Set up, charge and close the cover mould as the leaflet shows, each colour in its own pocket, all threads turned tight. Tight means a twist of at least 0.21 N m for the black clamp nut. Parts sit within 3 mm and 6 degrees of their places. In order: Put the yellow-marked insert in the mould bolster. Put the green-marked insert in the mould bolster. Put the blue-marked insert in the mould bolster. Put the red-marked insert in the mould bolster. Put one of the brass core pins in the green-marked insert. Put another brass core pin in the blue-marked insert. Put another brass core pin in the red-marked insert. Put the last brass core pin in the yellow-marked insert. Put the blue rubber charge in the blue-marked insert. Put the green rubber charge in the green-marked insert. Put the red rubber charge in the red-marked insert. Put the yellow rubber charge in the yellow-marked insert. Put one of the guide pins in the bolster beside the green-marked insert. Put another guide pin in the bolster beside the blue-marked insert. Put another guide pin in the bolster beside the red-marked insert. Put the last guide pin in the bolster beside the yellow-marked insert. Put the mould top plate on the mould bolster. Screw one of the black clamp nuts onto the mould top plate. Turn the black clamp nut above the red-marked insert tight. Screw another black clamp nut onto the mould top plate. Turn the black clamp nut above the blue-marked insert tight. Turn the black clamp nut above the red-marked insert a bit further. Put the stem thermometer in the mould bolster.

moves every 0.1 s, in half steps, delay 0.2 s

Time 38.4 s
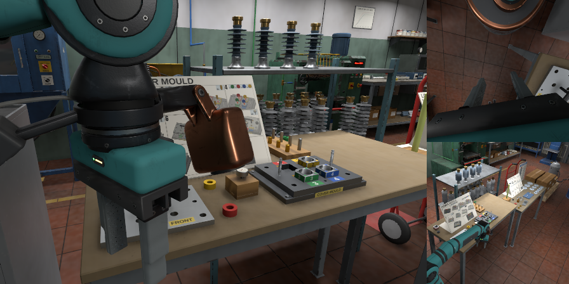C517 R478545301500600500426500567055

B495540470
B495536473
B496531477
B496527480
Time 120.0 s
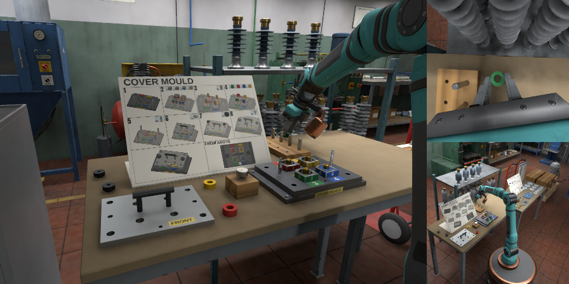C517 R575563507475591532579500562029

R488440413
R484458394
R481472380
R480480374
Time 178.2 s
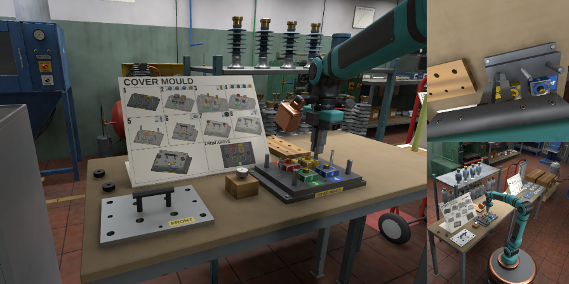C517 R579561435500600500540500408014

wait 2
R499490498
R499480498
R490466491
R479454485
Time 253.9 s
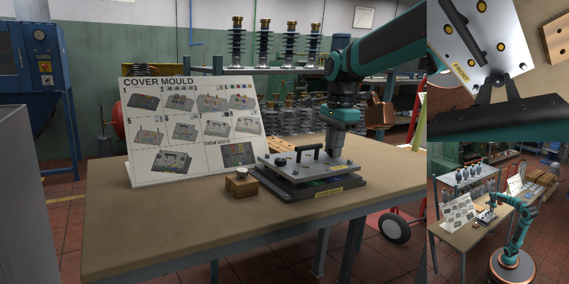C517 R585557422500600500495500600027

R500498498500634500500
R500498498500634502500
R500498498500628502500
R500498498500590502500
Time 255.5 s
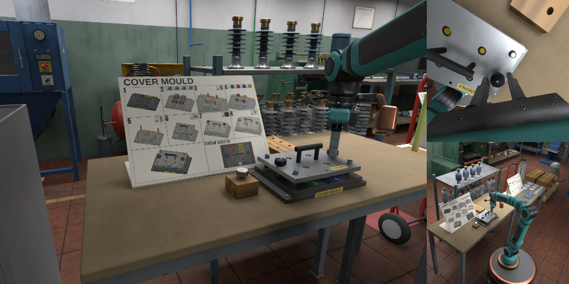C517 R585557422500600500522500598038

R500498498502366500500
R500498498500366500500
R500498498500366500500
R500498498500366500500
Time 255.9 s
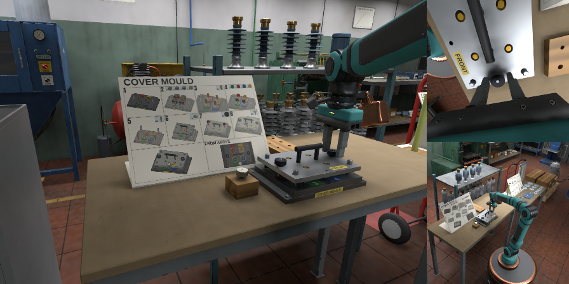C517 R585557422500600500443500582038

R500498498502366500500
R500498498502366500500
R500498498502366500500
R500498498502366500500
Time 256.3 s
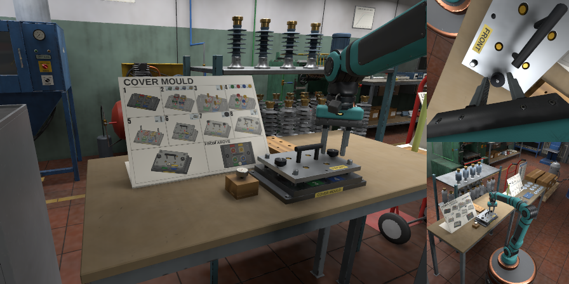C517 R585557422500600500401500514038

R500498498500366500500
R500498498500366500500
R500498498500366500500
R500498498500366502500
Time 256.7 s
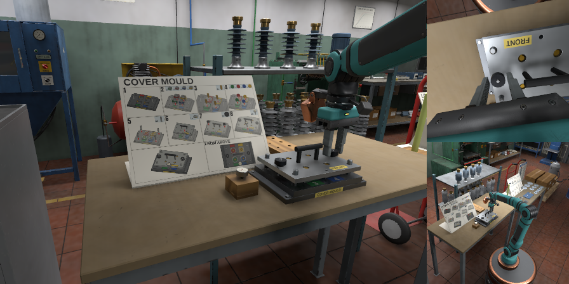C517 R585557422500600500423500437038

R500498498500366502500
R500498498500366500500
R500498498500366500500
R500496498500366500500
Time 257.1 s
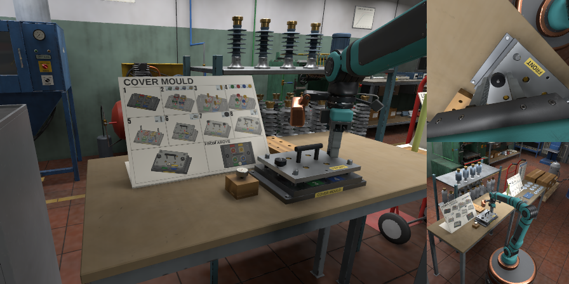C517 R585557422500600500494500400038

R500498498500366500500
R500498498500366500500
R500498498500366500500
R500498498500374500500
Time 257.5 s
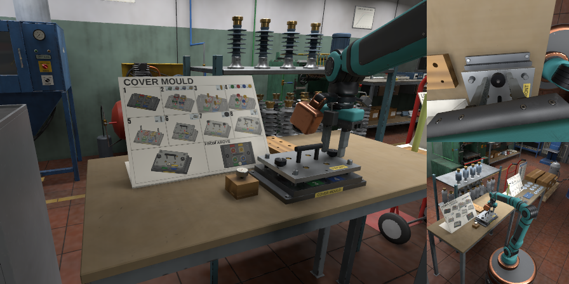C517 R585557422500600501569501428038

R500498498500412500500
R500498498500454498500
hold
hold
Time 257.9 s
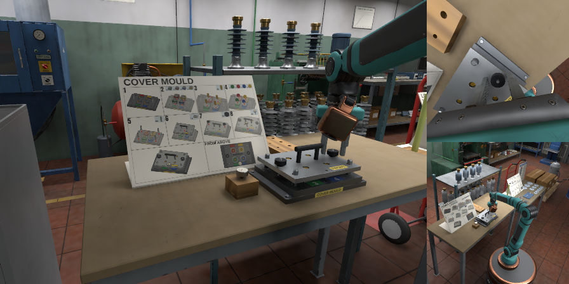C517 R585557422500600500598501479038

hold
R500498498500502500482
hold
hold
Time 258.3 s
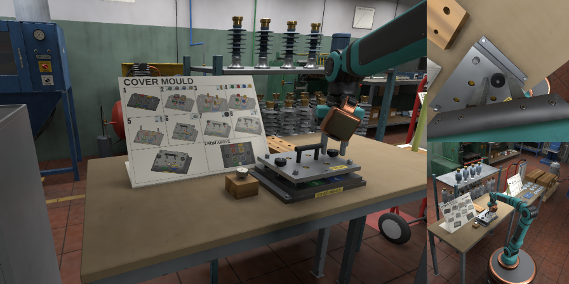C517 R585557422500600501598500480037

hold
R500498498500508500500
R500498498500546500500
R500498498500590500500
R500498498500620502500
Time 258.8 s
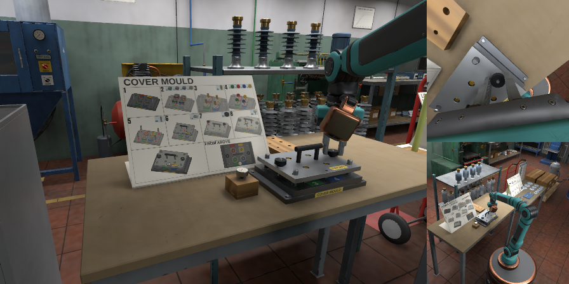C517 R585557422500600500597500476029

R500498498500630502500
R500498498500632500500
R500498498500634500500
R500498498502634500500
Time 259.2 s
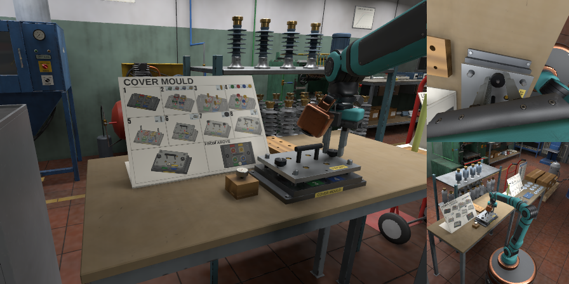C517 R585557422500600500558500419029

R500498498502634500500
R500498500500634500500
R500498500500634500500
R500498500500634500500
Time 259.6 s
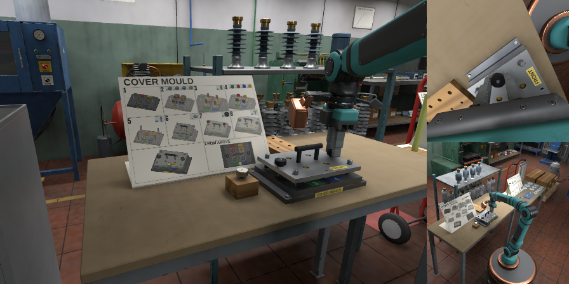C517 R585557422500600500480500402029

R500498500502634499500
R500498500502636499500
R500498500500636498500
R500498500500634500500
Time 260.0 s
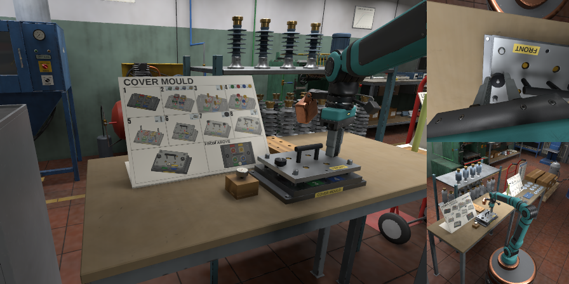C517 R585557422500600500415500448029

R500498498500634500500
R500498498500634498500
R500498498500634498490
R500498498500634498500
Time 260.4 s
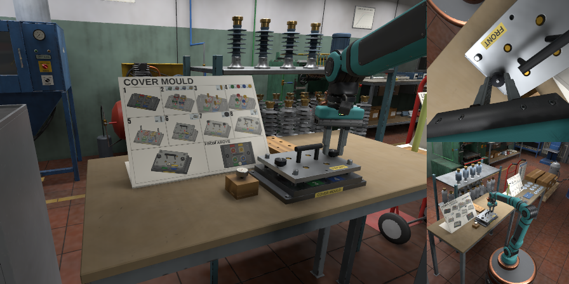C517 R585557422499600500404500528028

R500498498500634500500
R499498498500634500500
R499498498500634500500
R499498498500634500500
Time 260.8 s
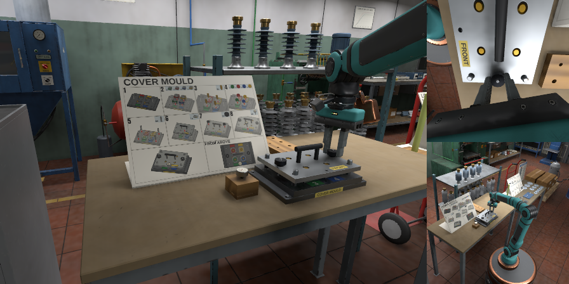C517 R585557422500600500456500590027

R498498500498634500500
R498498500498634500500
R498498500500634500500
R498498500500634500500
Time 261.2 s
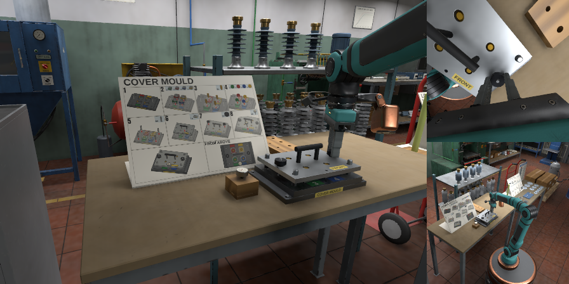C517 R585558422500600500536500593027

R498498500500626502500
R500498500500588502500
R500498500500546500500
hold
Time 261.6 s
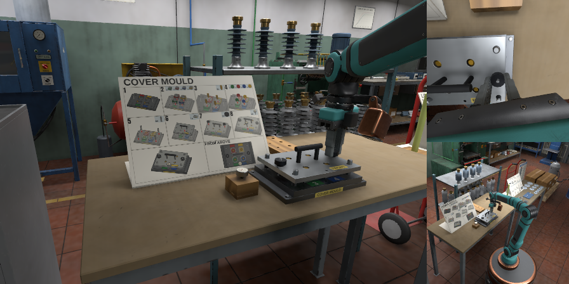C517 R585558422500600500592500540027

hold
hold
R500498498500500500500
hold
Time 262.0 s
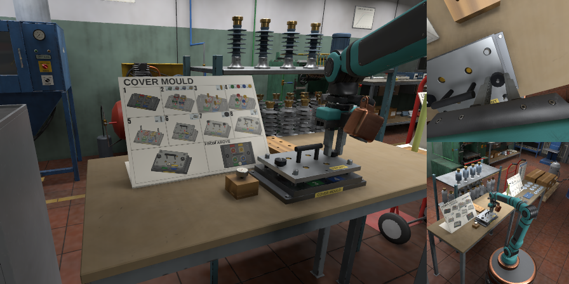C517 R585558422500600500596500528027

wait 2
R500498500500458500511
R500498500500418500500
R500498500500386500500
R500498500500374500500
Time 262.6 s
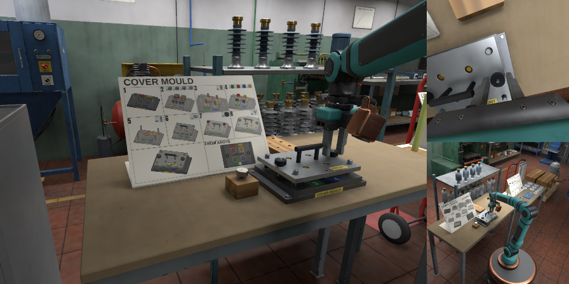C517 R585558422500600500588500548038

R500498498500368500500
R500498498500366500500
R500498498500366500500
R500498498502366500500
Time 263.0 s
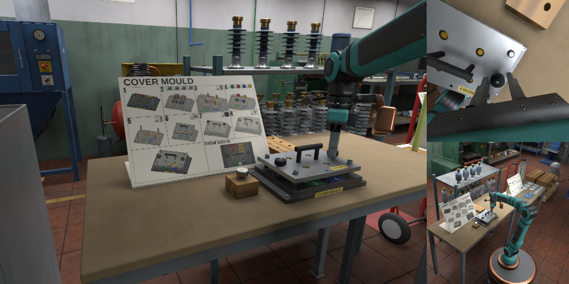C517 R585558422500600500528500596038

R500498498502366500500
R500496498502366500500
R500496498500366500500
R500498498500366500500
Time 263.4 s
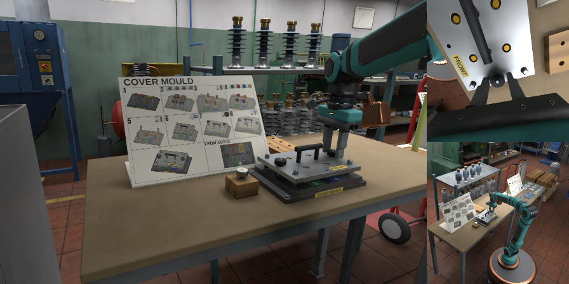C517 R585558422500600500448500586038

R500498498500366500500
R500498498502366500500
R500498498502366500500
R500498498500366500500
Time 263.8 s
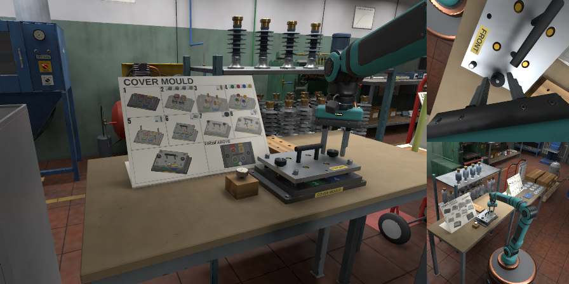C517 R585558422500600500402500520038

R500498498500366500500
R500498498500366500500
R500498498500366502500
R500498498500366502500
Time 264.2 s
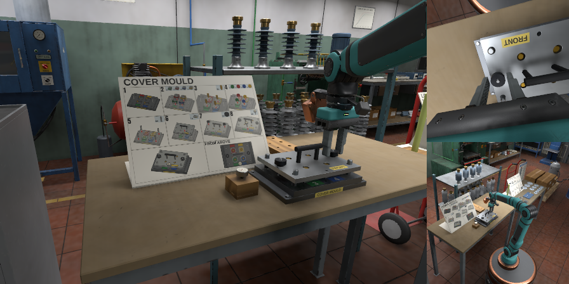C517 R585558422500600500419500442038

R500498498500366500500
R500498498500366500500
R500498498500366500500
R500498498500366500500
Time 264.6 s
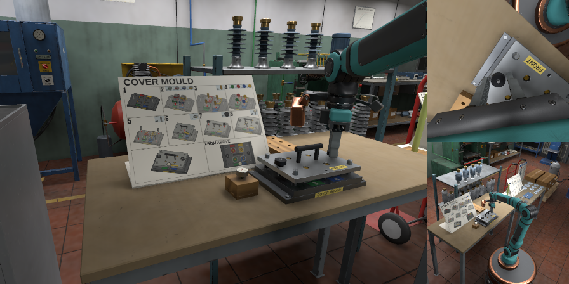C517 R585558422500600500488500401038

R500498498500366500500
R500498498500366500500
R500498498498366500500
R500498498498368500500
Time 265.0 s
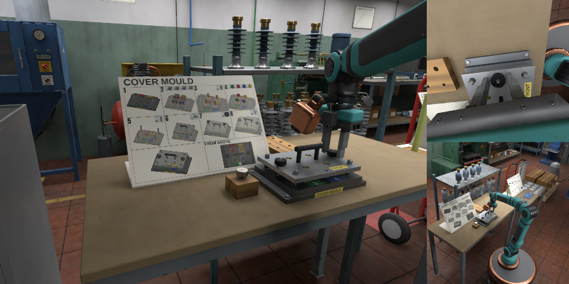C517 R585558422500600501565500424038

R500498498500398500500
R500498498500442500500
hold
hold
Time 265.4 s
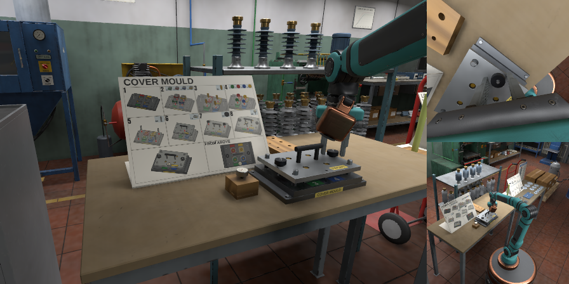C517 R585558422500600500598500478038

hold
R500498498500502500482
hold
hold
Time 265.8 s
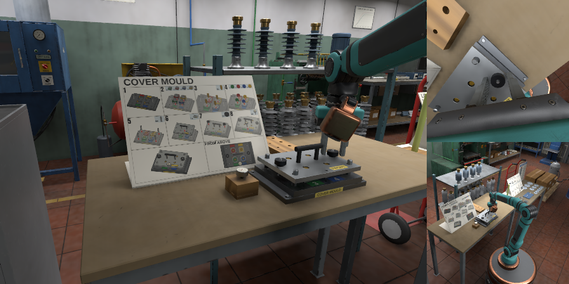C517 R585558422500600500598500480029

hold
hold
R500498498500532500500
R500498498500578500500
R500498498500614500500
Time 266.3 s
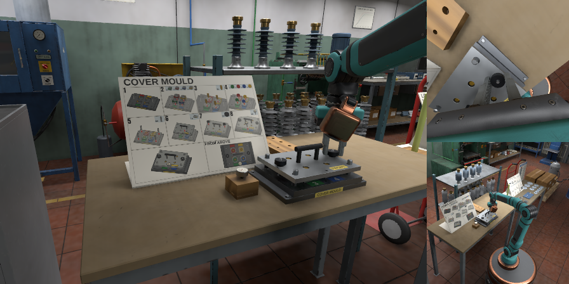C517 R585558422500600500597500475029

R500498498500630500500
R500498498500634500500
R500498498500634500500
R500498498500634500500
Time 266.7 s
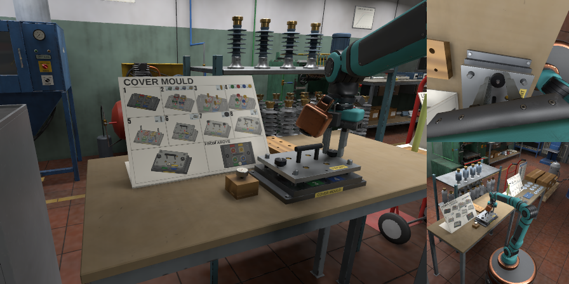C517 R585558422500600500555500416029

R500498498500634500500
R500498500500634500500
R500498500500634500500
R500498500500634500500
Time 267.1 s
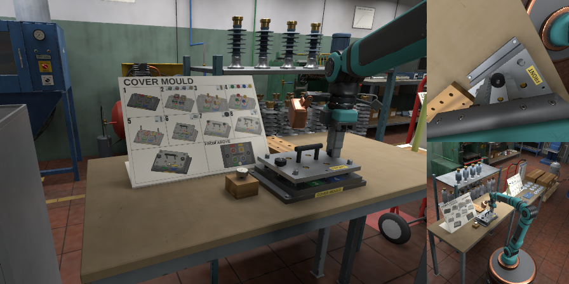C517 R585558422500600500476500403029

R500498500500634498500
R500498500500634498500
R500498500500634498500
R500498500502634500500
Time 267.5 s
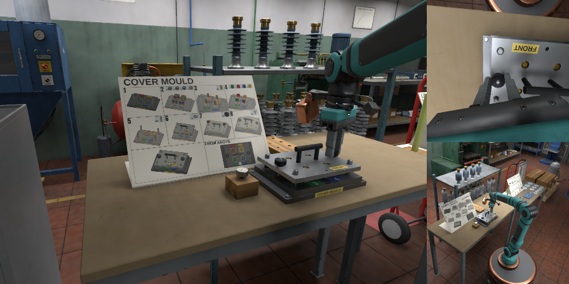C517 R585558422500600499412500452029

R500498500502634499500
R500498500502634499500
R500498500500634498500
R500498500500634500500
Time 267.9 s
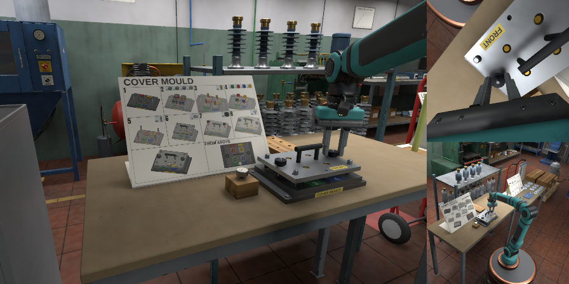C517 R585558422500600500405500532029

R502498500500634500500
R502498500500634500500
R502498500500634500500
R502498500500634500500
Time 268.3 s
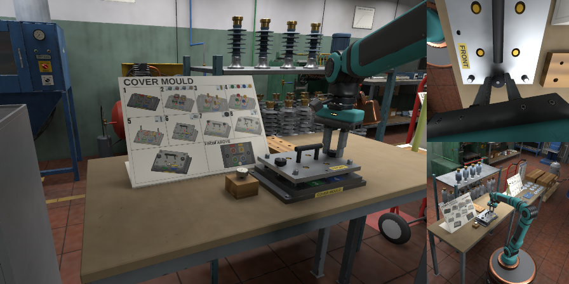C517 R585558422499600500459500591029

R502498500500634500500
R502498499498634500500
R500498498498636500500
R500498498498636500500
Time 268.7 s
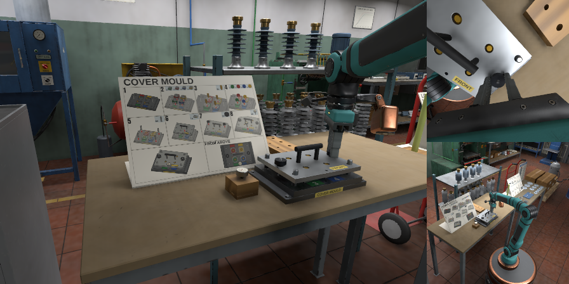C517 R585558422500600500539500592029

R500498498500634500500
R500498498500600500500
R500496498500556500500
hold
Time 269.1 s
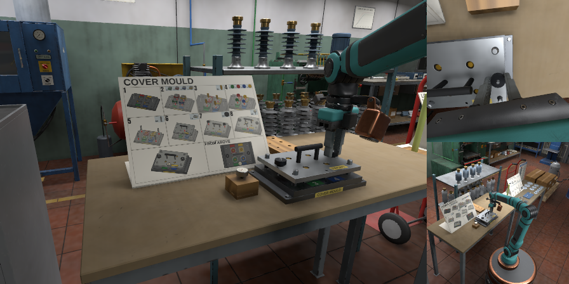C517 R585558422500600500593500538029

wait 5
R500494498
hold
hold
R500494498500458500510
R500494498500414500509
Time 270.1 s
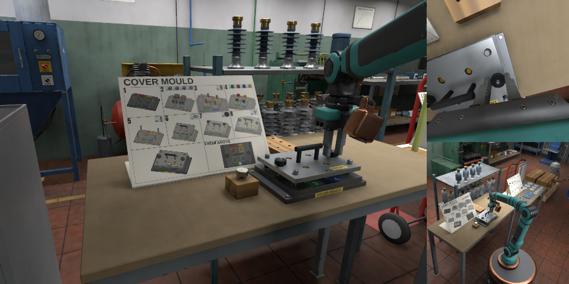C517 R585558422500600500596500529029

R500496498500382500500
R500500498500374500500
R500500498500374500500
R500498498500374500500
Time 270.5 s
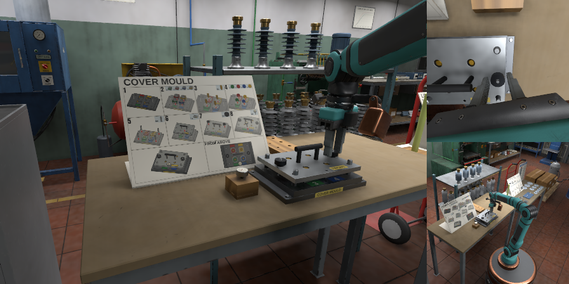C517 R585557422500600500569500572038

R500498498500374500500
R500498498500372500500
R500498498502372500500
R499498498502374500500
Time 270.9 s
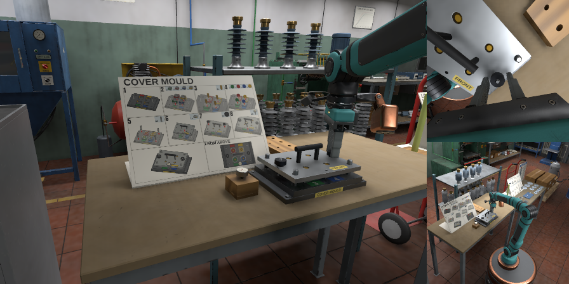C517 R585557422500600500499500600038

R500498498502374500500
R500498498500374500500
R500498498500374500500
R500498498500374500500
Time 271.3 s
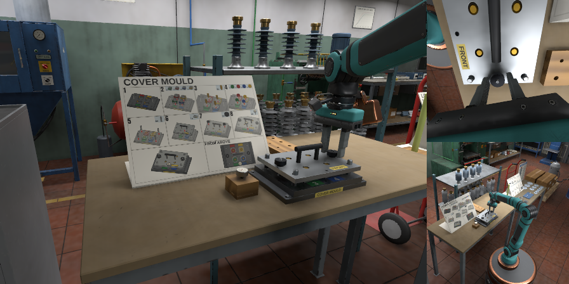C517 R585558422500600500429500570038

R500498498502374500500
R500498498502374500500
R501498496502374500500
R501496496500374500500
